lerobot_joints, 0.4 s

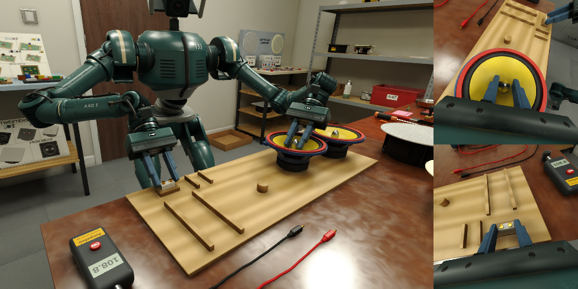R joints 46 52 -53 113 34 -64 -134, 556 -219 37, 73 12 -67, 17 -99 1, 36. L joints 52 31 -31 81 -102 82 -42, 583 144 78, 24 -65 -72, -94 -33 -1, 28. Torso joints 242. Base. Camera 1054 -372 332, -81 46 -37, 48 88 4
{"right_j1.pos": 46.1, "right_j2.pos": 51.9, "right_j3.pos": -53.2, "right_j4.pos": 113.3, "right_j5.pos": 33.6, "right_j6.pos": -64.4, "right_j7.pos": -134.0, "right_grip.pos": 33, "left_j1.pos": 51.8, "left_j2.pos": 30.5, "left_j3.pos": -31.3, "left_j4.pos": 81.1, "left_j5.pos": -101.6, "left_j6.pos": 82.4, "left_j7.pos": -42.2, "left_grip.pos": 26, "t1.pos": 242.4, "forward.pos": 0.0, "left.pos": 0.0, "turn_left.pos": 0.0}

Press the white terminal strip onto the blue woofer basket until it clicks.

{"right_j1.pos": 46.8, "right_j2.pos": 51.7, "right_j3.pos": -53.1, "right_j4.pos": 113.0, "right_j5.pos": 34.6, "right_j6.pos": -64.9, "right_j7.pos": -134.4, "right_grip.pos": 23, "left_j1.pos": 51.1, "left_j2.pos": 29.8, "left_j3.pos": -32.7, "left_j4.pos": 79.7, "left_j5.pos": -103.0, "left_j6.pos": 82.1, "left_j7.pos": -42.7, "left_grip.pos": 14, "t1.pos": 241.3, "forward.pos": 0.0, "left.pos": 0.1, "turn_left.pos": 0.0}
